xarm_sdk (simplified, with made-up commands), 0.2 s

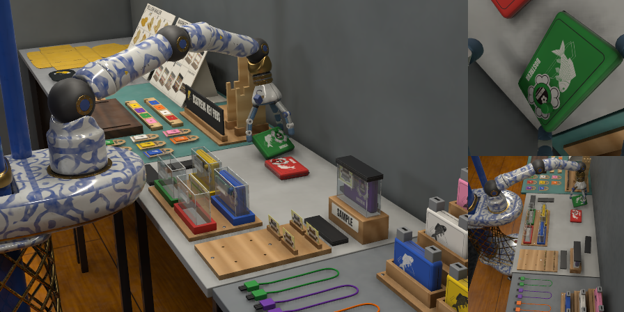R 681 182 73, 9 -24 -97, -34 90 -26, 135, tips 0 -72 147, 68 38 147, -67 37 147. Base. Camera -210 -1692 780, 35 87 -35, 92 -39 -4
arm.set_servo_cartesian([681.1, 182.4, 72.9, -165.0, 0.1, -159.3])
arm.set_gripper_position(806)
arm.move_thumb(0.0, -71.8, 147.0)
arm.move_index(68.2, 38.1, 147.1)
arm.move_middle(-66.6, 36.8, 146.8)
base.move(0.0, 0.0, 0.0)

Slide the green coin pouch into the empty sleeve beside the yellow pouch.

arm.set_servo_cartesian([689.5, 161.9, 87.1, -164.9, 0.1, -159.4])
arm.set_gripper_position(716)
arm.move_thumb(0.0, -72.2, 147.4)
arm.move_index(64.9, 37.5, 147.9)
arm.move_middle(-63.6, 36.7, 148.2)
base.move(0.0, -0.1, 0.0)
